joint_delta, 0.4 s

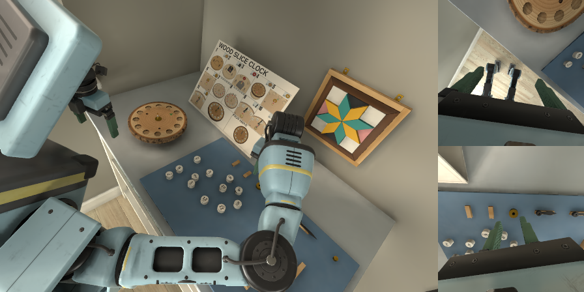R joints 137 73 -84 87 -87 105 -153, 515 -512 75, 0 1 -100, -20 -98 -1, 38. L joints 148 10 -76 107 -66 100 -78, 370 -18 161, 0 0 -100, 0 -100 0, 110. Torso joints 226. Base. Camera 62 -487 624, 66 20 -73, 41 -91 12

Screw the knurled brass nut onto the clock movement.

R505515451507499455490500 L502499501499502501500500 T499 B500500500
